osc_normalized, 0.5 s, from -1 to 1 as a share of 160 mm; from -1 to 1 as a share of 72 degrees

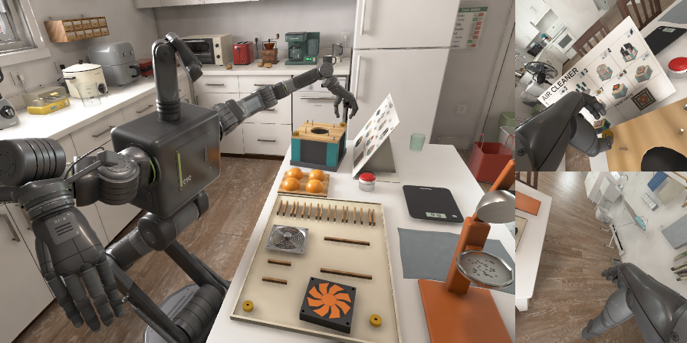R 275 -455 1068, 0 0 -100, 94 -35 0, 96, tips 15 -12 123, 21 106 124, 4 106 125, -13 107 122, -28 104 102. L 334 789 962, 0 0 -100, -98 -22 0, 40, tips 16 -19 124, 24 -74 125, 6 -74 125, -10 -41 65, -21 -39 59. Base. Camera 676 -637 1452, -44 76 -47, 88 47 -6

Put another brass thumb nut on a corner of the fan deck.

[0.000, 0.000, 0.000, 0.000, 0.000, 0.000, -1.00, 0.000, 0.000, 0.000, 0.000, 0.000, 0.000, 0.000, 0.000, 0.000, 0.000, 0.000, 0.000, 0.000, 0.000, 0.000, 0.191, -0.538, -0.001, 0.001, 0.002, -0.036, 0.17, 0.000, 0.000, 0.000, 0.000, 0.000, 0.000, 0.000, 0.000, 0.000, 0.000, 0.000, 0.000, 0.000, 0.000, 0.000, 0.000, 0.000, 0.000]
